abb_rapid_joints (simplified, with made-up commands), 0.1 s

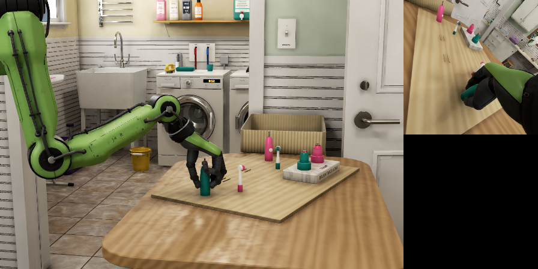R joints 3 4 112 -79 5, 492 -180 901, -1 0 -100, 100 -8 -1, 18, tips 15 30 124, 24 62 125, 6 63 125, -10 40 63. Torso joints 796. Base. Camera 22 -1477 1292, 33 92 -19, 94 -34 -1
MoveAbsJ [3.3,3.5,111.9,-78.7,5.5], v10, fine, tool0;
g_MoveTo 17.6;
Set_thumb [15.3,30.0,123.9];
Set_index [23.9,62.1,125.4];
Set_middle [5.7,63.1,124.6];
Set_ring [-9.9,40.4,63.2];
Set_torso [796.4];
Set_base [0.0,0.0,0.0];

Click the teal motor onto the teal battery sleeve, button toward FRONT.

MoveAbsJ [3.8,3.6,113.2,-80.5,5.5], v80, fine, tool0;
g_MoveTo 2.6;
Set_thumb [17.4,51.2,116.8];
Set_index [21.9,50.8,121.6];
Set_middle [5.3,53.9,120.8];
Set_ring [-9.9,40.4,60.2];
Set_base [0.2,0.0,0.0];
